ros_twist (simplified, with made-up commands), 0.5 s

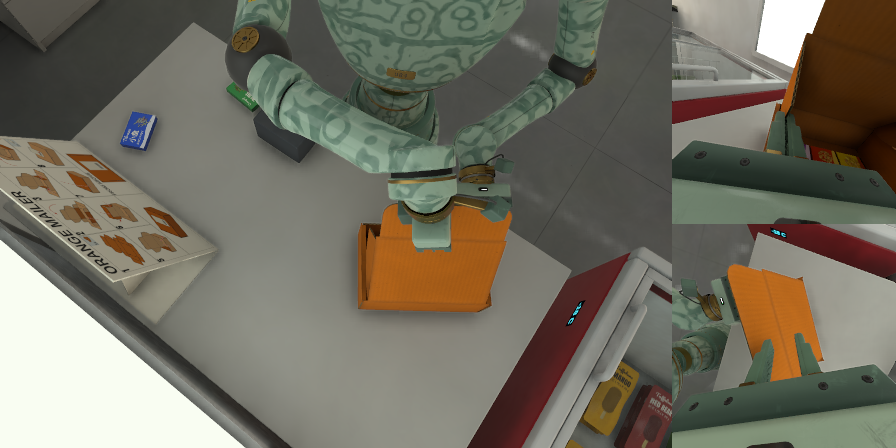R 525 91 273, -1 31 -95, 99 10 2, 30. L 482 206 107, 98 19 -7, 19 -98 8, 1. Base. Camera 771 -34 970, -31 -5 -95, -18 98 1

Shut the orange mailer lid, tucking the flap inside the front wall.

right_twist: {linear: {x: -0.045, y: -0.015, z: -0.074}, angular: {x: -0.01, y: 0.05, z: 0.13}}
right_gripper: {position: 0.050}
left_twist: {linear: {x: 0.000, y: 0.000, z: 0.000}, angular: {x: 0.00, y: 0.00, z: 0.00}}
left_gripper: {position: 0.000}
cmd_vel: {linear: {x: 0.000, y: 0.000}, angular: {z: 0.000}}
